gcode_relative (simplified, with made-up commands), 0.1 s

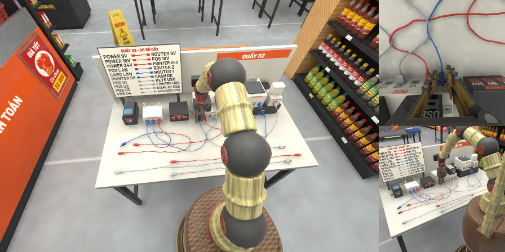R 662 -152 846, 1 0 -100, 26 97 0, 24. Base. Camera 48 163 1734, 54 -21 -82, -36 -93 0

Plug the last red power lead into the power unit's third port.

G91 G1 X-5.7 Y2.1 Z6.1 A0.0 B0.0 C0.0 S49.8
